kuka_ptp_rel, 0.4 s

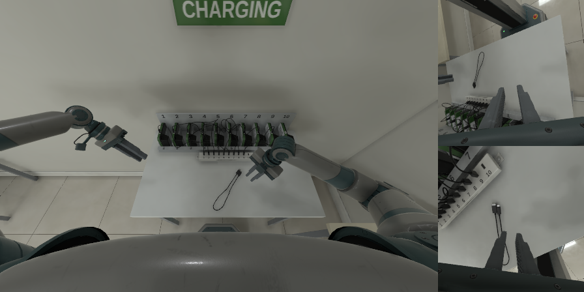R joints 28 44 -55 128 55 -88 -67, 403 -156 126, 0 26 -97, -73 -66 -18, 21. L joints 76 73 -101 105 117 -62 15, 457 353 219, -15 -55 -82, 0 83 -55, 28. Torso joints 912. Base. Head 0 56. Camera 126 1 805, 56 0 -83, 0 -100 0

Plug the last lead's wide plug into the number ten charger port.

R: PTP_REL {A1 1.68, A2 -13.35, A3 -14.64, A4 -4.93, A5 -12.56, A6 -8.80, A7 -2.12}
L: PTP_REL {A1 0.01, A2 0.00, A3 0.00, A4 0.05, A5 -0.04, A6 0.02, A7 0.07}
